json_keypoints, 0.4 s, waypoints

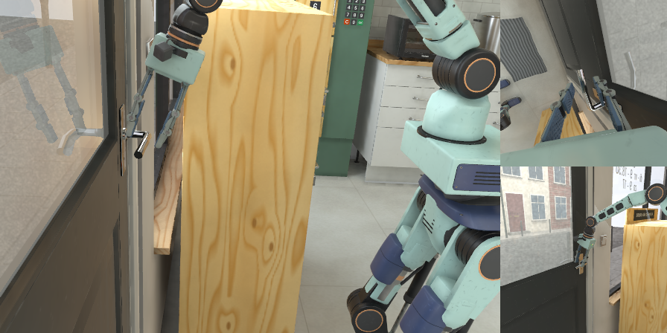R 699 113 1056, 35 3 -94, 94 -3 34, 46. Camera 580 1059 1355, -9 -93 -36, -100 6 7
{"arm": {"points": [657.3, 110.3, 1168.2, 667.8, 114.4, 1044.3, 729.7, 112.3, 1067.0]}}

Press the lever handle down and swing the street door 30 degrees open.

{"arm": {"points": [671.8, 113.9, 1126.6, 701.1, 117.2, 1009.6, 725.5, 116.4, 1018.5]}}
